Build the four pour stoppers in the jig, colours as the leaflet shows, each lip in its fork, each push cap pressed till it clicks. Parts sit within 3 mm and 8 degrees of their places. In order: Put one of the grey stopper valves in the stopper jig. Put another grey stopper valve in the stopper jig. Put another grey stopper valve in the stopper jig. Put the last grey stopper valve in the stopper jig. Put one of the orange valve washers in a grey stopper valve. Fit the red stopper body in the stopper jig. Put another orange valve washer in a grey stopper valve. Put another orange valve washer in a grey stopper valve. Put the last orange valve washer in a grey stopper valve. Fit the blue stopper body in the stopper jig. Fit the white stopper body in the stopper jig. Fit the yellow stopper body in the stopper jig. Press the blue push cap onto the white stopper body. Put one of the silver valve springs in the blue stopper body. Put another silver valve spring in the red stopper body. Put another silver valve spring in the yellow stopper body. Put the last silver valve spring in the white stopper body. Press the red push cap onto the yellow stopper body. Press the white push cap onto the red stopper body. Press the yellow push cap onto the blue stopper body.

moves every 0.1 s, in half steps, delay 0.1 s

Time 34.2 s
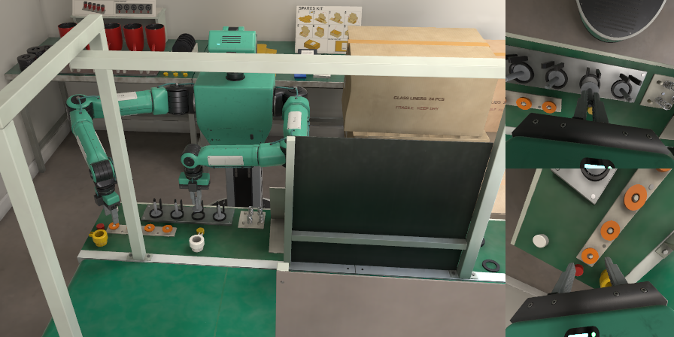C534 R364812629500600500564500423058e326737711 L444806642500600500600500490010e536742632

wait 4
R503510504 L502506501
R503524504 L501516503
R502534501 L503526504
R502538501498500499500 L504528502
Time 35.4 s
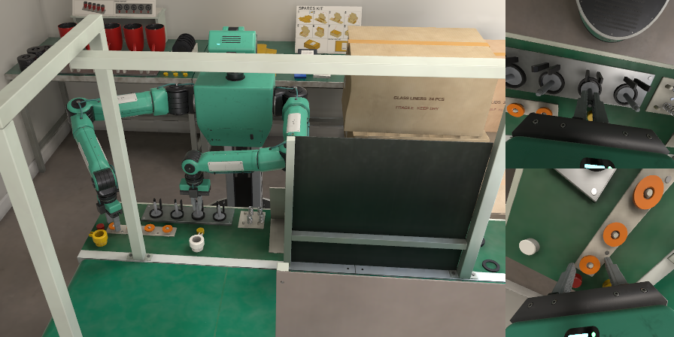C534 R365822629500600500564500423047e326740709 L444814642500600500600500490010e536746632

R501498503500500500490
R501498503500500500490
R501498503500500500490
hold
hold
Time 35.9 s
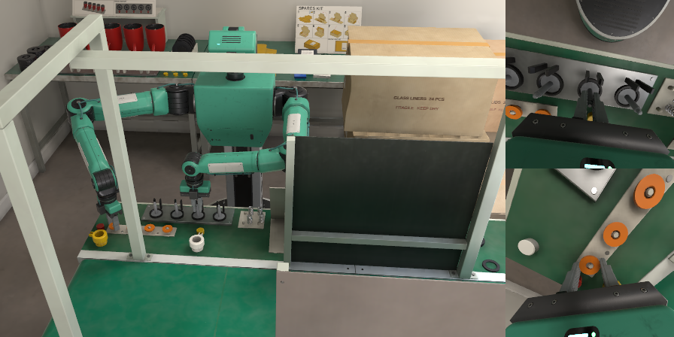C534 R365823629500600500564500423038e326740709 L444815642500600500600500490010e535747632

hold
R501484503 L502498501500500500518
R504466505
R520442510500494500500e499478506 L503498504
R538428518500484500500 L503496504
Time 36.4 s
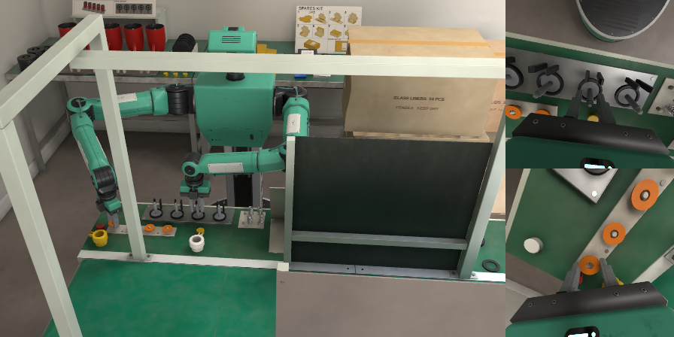C534 R365818629501600500564500423038e326739710 L444815642500600500600500490028e535747632

R567438532501462503500 L504484502
R592456544502438501500 L504470500
R603470549500428500500e502496488 L517456502e514470498
R603480549500428500500e513486471 L535450502500498500500
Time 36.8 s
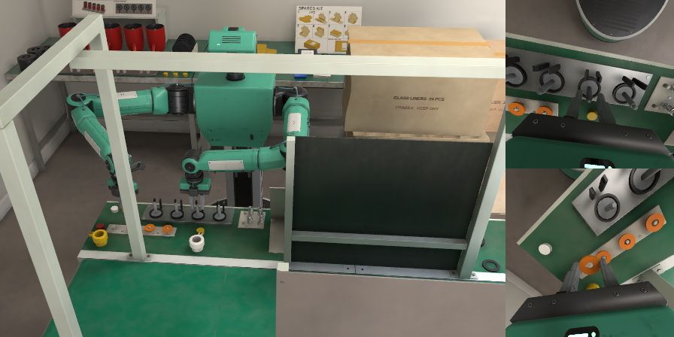C534 R381806637500600500587500450038e326735711 L444811642500600500600500490028e536745632

R591488545502440501500 L568462504500494500500
R577490538502456501500 L601480505500492500540
R556494527501476498500 L620492504500486500540
R536500517501490498500 L628498506500480500538
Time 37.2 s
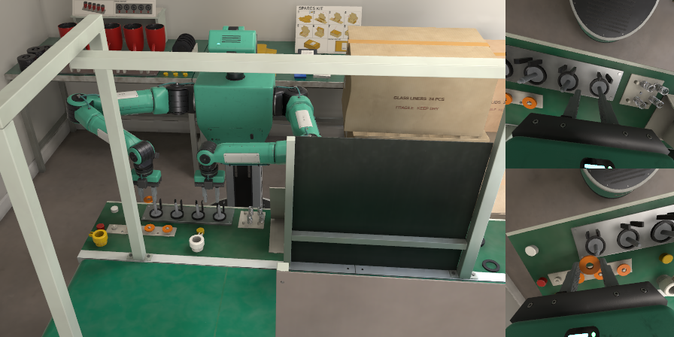C534 R399804646499600500599501489038e329732705 L461804643500600500600500495045e550740632

R516506508 L630500507500472500500
R505508503 L630500507501466498500e625496536
R501506503 L630498507501462498500e626490548
R502502501 L628498506500460500500
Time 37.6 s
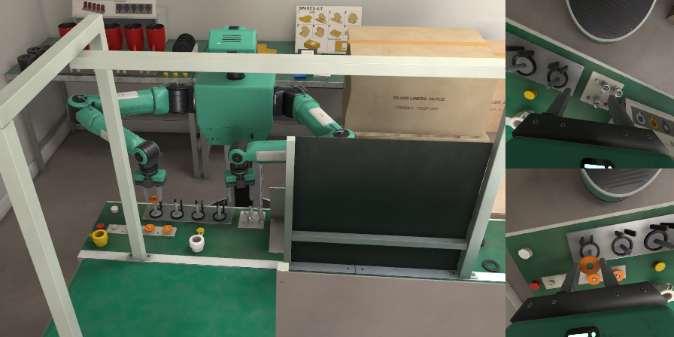C534 R402805647500600500600500491038e330732703 L489804644500600500598500518072e579739638

R502500501 L631500505500458500500
L631500505501458498500
L631500505501458498500
L631498505501458498500e608500604
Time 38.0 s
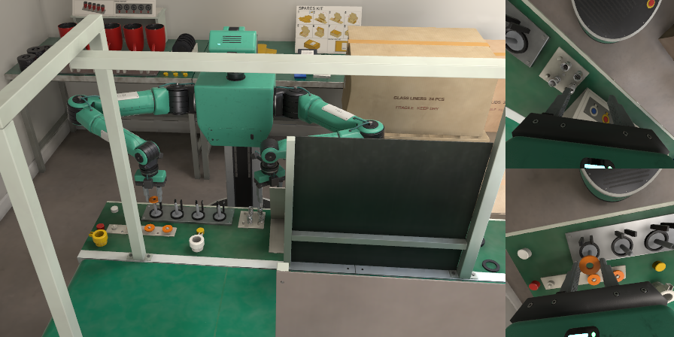C534 R402806647500600500600500491038e330733703 L518804644500600499588501547072e607740654

L630500507500458500500e598500614
L627500508500458500500
L629500504501458498500
L627498503501458498500
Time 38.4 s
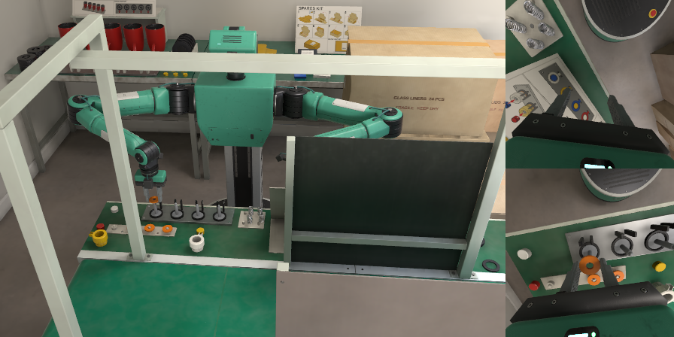C534 R402806647500600500600500491038e330733703 L547804645499600500568501573072e630741680

L626498505500458500500
L626498505500458500500
L627498503501458498500
L627498503501460498500
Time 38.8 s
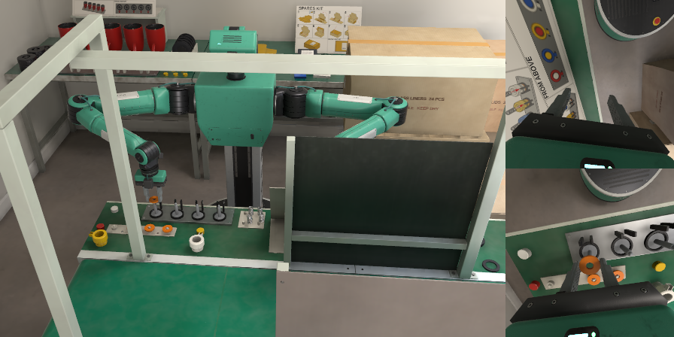C534 R402805647500600500600500491038e330733703 L575804646499600500541500591072e642744708

L626500505501460498500
L626500505498458499500
Re502500496 L627498503498458499500e502508569
L626498500501458498500e500510552
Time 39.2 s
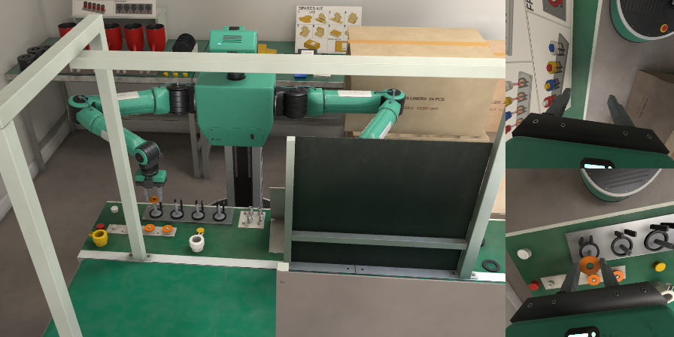C534 R403806647500600500600500491038e330733703 L604804647499600500511500599072e644745729

L624498488501458498500e500504522
L620498470501460498500e500500496
L606498440499460497500
L589496416499462497500
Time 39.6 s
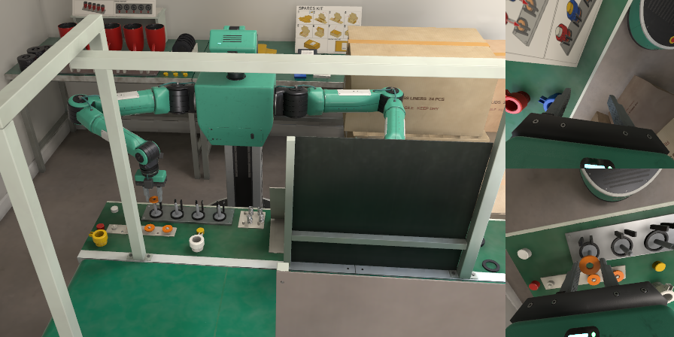C534 R403806647500600500600500491038e330733702 L631804643499600500479499598072e644746736

L573496398499468497500
L565496389498474499500
L557496390498480499500
L551496398499486497500
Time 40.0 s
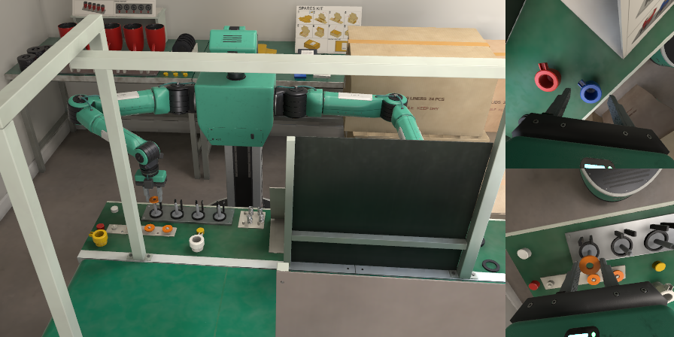C534 R403806647500600500600500491038e330733702 L648804621499600500456499590072e643744717

L540500415499492497500
Re501498498 L529506432e473492418
L517512455
L507514474497500496500
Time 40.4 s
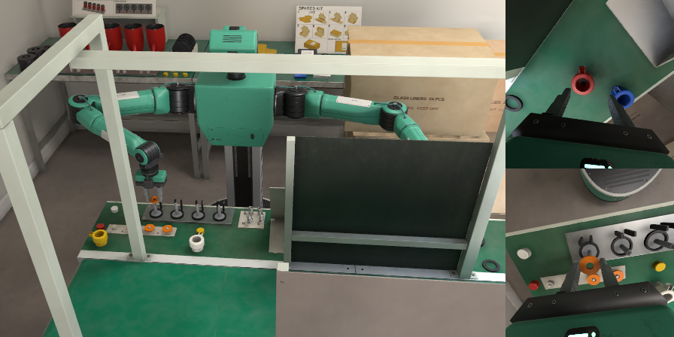C534 R403806647500600500600500491038e330733703 L657806604499600501451499587072e638743697

L500514491
L497510496
L496504498
L497500501500500500500
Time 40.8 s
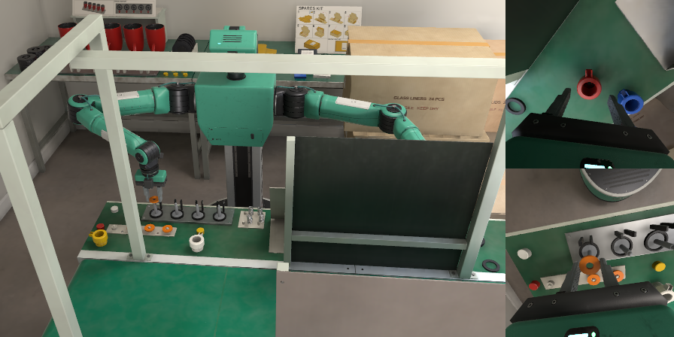C534 R403805647500600500600500491038e330733703 L658809602500600500451500587072e636743693

hold
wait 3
R496500503 L496496503
L495496502
hold
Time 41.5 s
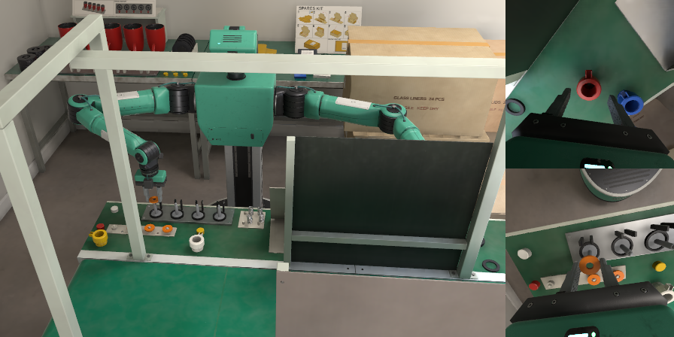C534 R402806647500600500600500491038e330733703 L657809602500600500451500587072e636743693

hold
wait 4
R499508502 L497506501
R498516504 L498518499
R498520504 L499528497500502500500
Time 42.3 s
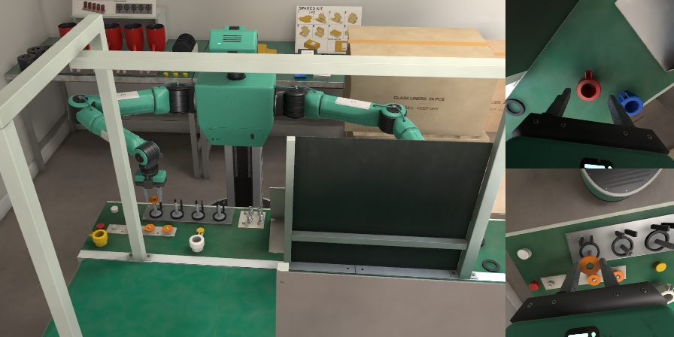C534 R402806647500600500600500491038e330733703 L657810602500600500451500587072e636743692

R499522502 L499532497
R499528502 L498524499
R499534502 L497514501500500500460
R497538501 L496504503498500499460
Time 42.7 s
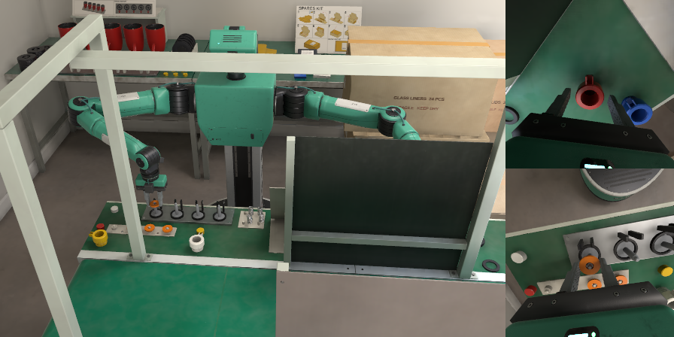C534 R402812647500600500600500491038e330735702 L657817601500600500452500588072e635745691

R497538501e506510488 L498500504498500499460
R499528502e506506489 L499498502500500500460
R499514502e503502495 L499498502500500500490
R499506502e502504496 L499498502500500500490
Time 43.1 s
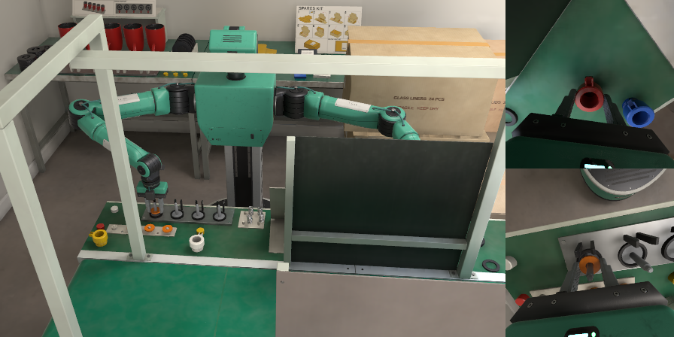C534 R402819647500600500600500491038e331738700 L657818601500600500452500588052e635745691

Re502502496 L499498502500500500490
hold
hold
hold
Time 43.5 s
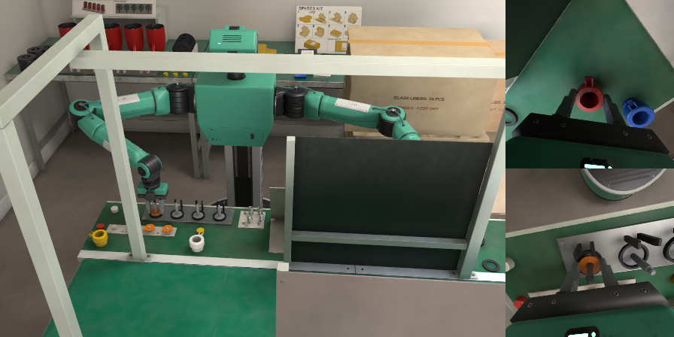C534 R402820647500600500600500491038e331738700 L657818601500600500452500588052e635745691

hold
R499500502499500502512
hold
R499498502
hold
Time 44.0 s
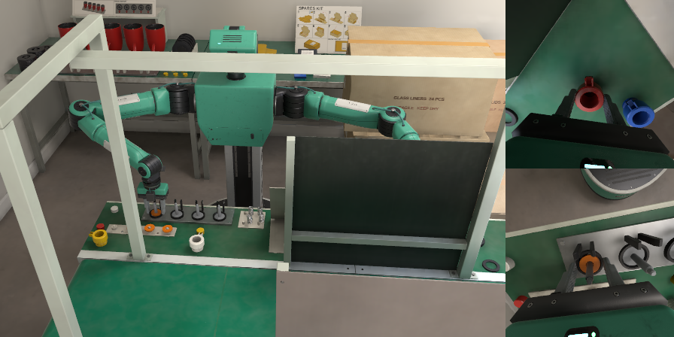C534 R402821647499600500600501491050e331738700 L657818601500600500452500588052e635745691

R499490502
R499478502
R490462493
R477446479
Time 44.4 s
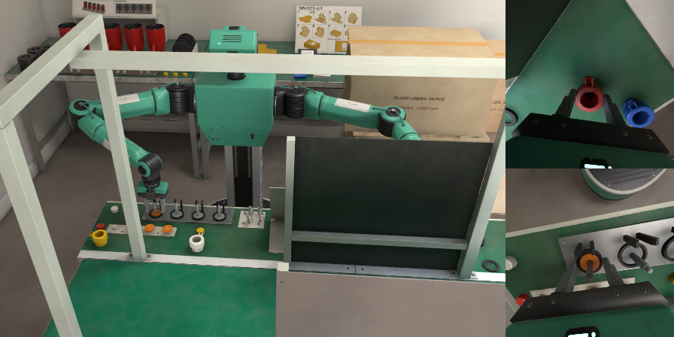C534 R402819647499600500600501491050e331737700 L657818601500600500452500588052e635745691

R457448462
R438468441
R433486434501500498508
R437498440e504496493
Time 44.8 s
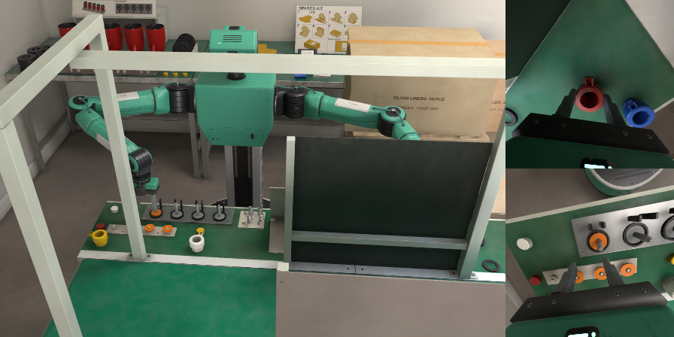C534 R394809639499600500600501491050e329735703 L657818601500600500452500588052e635745691

R452506454
R468510470
R483514484
R492512494
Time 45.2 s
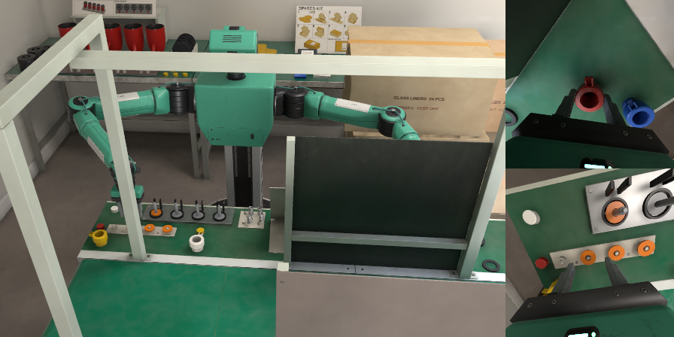C534 R383810628500600501600500491058e330735702 L657818601500600500452500588052e635745691

R497508501
R499504502
R499502502
hold
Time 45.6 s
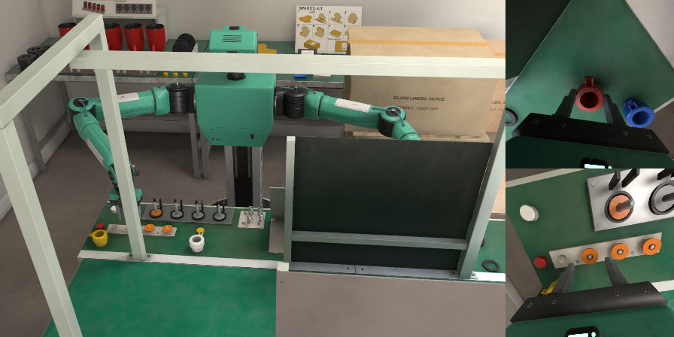C534 R382812627500600500600500491058e330735701 L657818601500600500452500588052e635745691

hold
hold
R499512502
R499526502
R499536502
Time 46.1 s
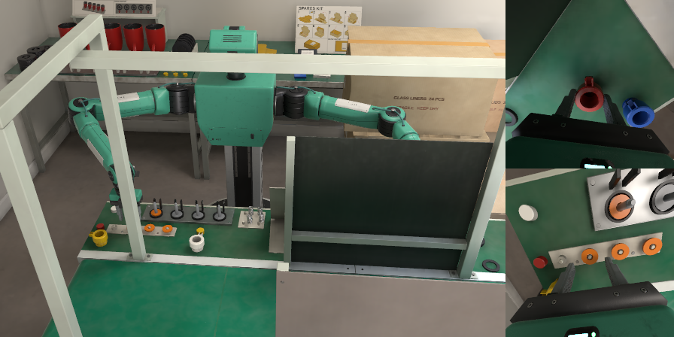C534 R382813627500600500600500491058e330736701 L657818601500600500452500588052e635745691

R499540502
R499532502
R499520502
hold
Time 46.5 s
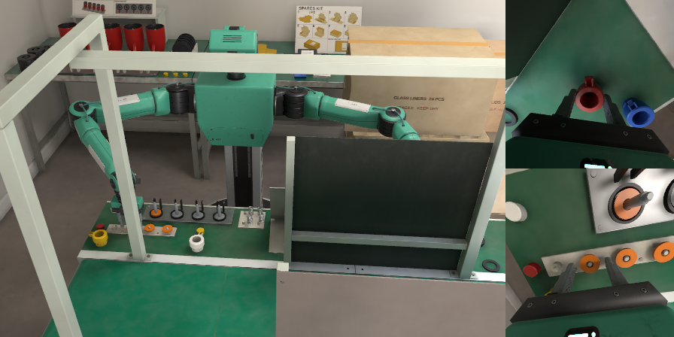C534 R382821627500600500600500491058e331739699 L657818601500600500452500588052e635745691

hold
R500498500497500501460
R500498500497500501460
R499498502500500500460
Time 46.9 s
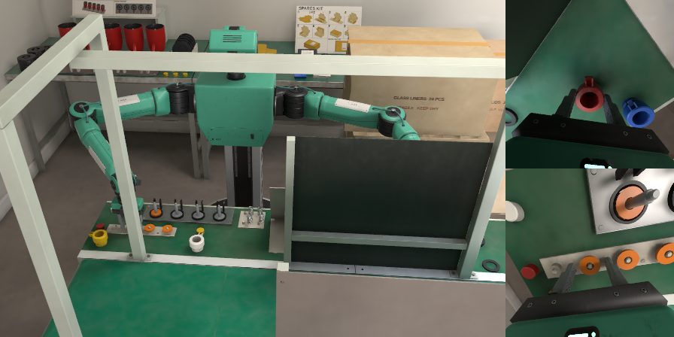C534 R382823627500600500600500491055e331739699 L657818601500600500452500588052e635745691

R499498502500500500463
hold
hold
R499486502 L499484502
R501470503 L498466504
